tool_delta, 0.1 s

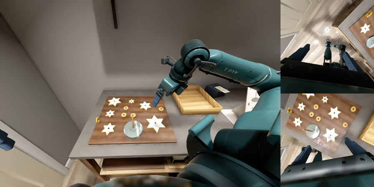R 103 264 325, -22 94 24, 75 0 67, 110. L -358 222 72, 0 100 0, 84 0 54, 110. Base. Head -32 36. Camera 512, 0 59 81, 100 0 0

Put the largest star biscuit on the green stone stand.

R497511503495501515500 L500500500 B500500500 E501500
